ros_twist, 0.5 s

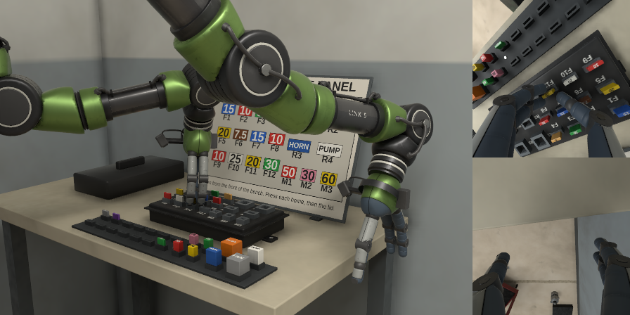R 569 -400 5, 0 0 -100, 100 0 0, 126, tips 0 -75 146, 12 74 147, -12 74 147. L 501 -22 63, -20 -11 -97, 61 76 -21, 15, tips 0 17 145, 12 -16 147, -12 -16 146. Base. Camera -225 -773 376, 73 64 -22, 66 -75 -1

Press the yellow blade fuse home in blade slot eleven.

right_twist: {linear: {x: 0.000, y: 0.000, z: 0.000}, angular: {x: 0.00, y: 0.00, z: 0.00}}
right_gripper: {position: 0.126}
right_thumb: {thumb_x: 0.000, thumb_y: 0.000, thumb_z: 0.000}
right_index: {index_x: 0.000, index_y: 0.000, index_z: 0.000}
right_middle: {middle_x: 0.000, middle_y: 0.000, middle_z: 0.000}
left_twist: {linear: {x: 0.000, y: -0.001, z: 0.004}, angular: {x: 0.00, y: 0.00, z: 0.00}}
left_gripper: {position: 0.010}
left_thumb: {thumb_x: 0.000, thumb_y: -0.003, thumb_z: 0.000}
left_index: {index_x: 0.000, index_y: 0.003, index_z: 0.000}
left_middle: {middle_x: 0.000, middle_y: 0.001, middle_z: 0.000}
cmd_vel: {linear: {x: 0.000, y: 0.000}, angular: {z: 0.000}}
